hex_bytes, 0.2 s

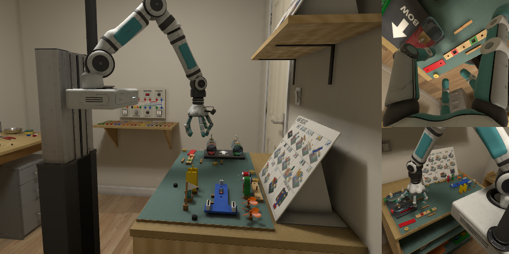R 38 245 1392, 0 100 1, -99 0 10, 73, tips 0 -45 146, 109 -35 132, 26 35 147, -26 36 147, -113 -37 129. Base. Camera 1245, 0 15 99, 100 -1 0

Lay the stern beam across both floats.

8F19348DC81180883A89D8008008007E47FF819800800800800800800800800800800800800
